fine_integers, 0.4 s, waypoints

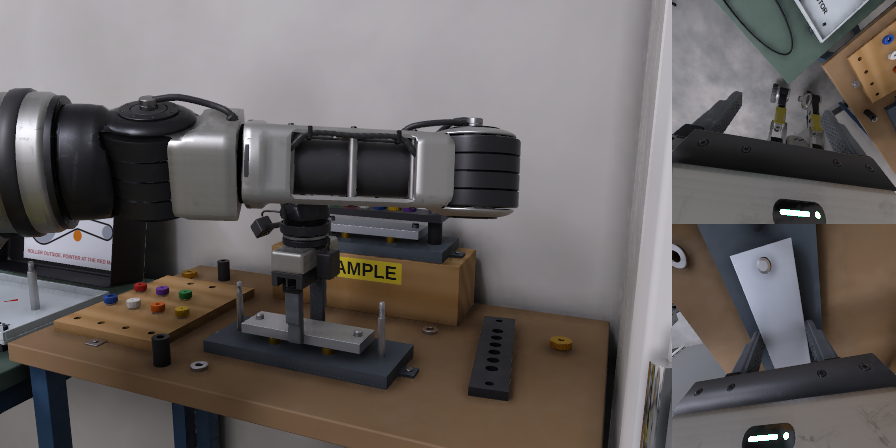R 286 -390 27, 1 0 -100, 82 -58 1, 56. L 367 167 244, 0 0 -100, 0 -100 0, 110. Base. Camera -522 -287 347, 96 -17 -21, -18 -98 0
28561,-38964,2700,27823,14449,47,5566,36745,16727,24442,31413,21,14,11000,0,0,0

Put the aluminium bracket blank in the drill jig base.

28561,-38965,2599,27821,14449,49,6766,36747,16725,24433,31413,20,12,11000,-6,1,-2
